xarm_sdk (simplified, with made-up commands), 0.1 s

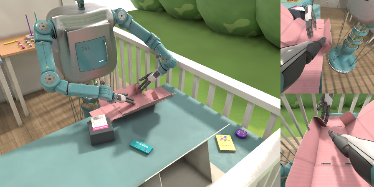R 347 27 780, -60 8 -80, 37 91 -18, 29, tips 55 104 74, 27 143 97, 5 153 102. L 303 299 818, -66 3 -75, -25 93 27, 28, tips 55 -104 75, 26 -141 100, 4 -153 101. Base. Camera 1408 -536 1628, -69 48 -55, 58 81 -2
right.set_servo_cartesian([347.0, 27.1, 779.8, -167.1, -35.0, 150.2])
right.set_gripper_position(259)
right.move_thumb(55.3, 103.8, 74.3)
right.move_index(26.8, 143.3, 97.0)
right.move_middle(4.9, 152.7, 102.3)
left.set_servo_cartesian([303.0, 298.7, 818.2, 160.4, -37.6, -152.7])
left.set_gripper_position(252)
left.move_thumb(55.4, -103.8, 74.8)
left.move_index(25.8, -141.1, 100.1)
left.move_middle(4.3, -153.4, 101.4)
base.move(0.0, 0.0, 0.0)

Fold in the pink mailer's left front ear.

right.set_servo_cartesian([342.3, 23.7, 773.8, -163.5, -35.3, 148.7])
right.set_gripper_position(123)
right.move_thumb(54.5, 103.7, 74.4)
right.move_index(26.8, 143.2, 97.1)
right.move_middle(-3.1, 141.7, 112.3)
left.set_servo_cartesian([287.6, 287.4, 815.9, 157.6, -40.4, -149.9])
left.set_gripper_position(257)
left.move_thumb(55.5, -104.2, 75.0)
left.move_index(27.7, -144.7, 94.5)
left.move_middle(4.0, -153.9, 100.6)
base.move(0.0, 0.1, 0.0)
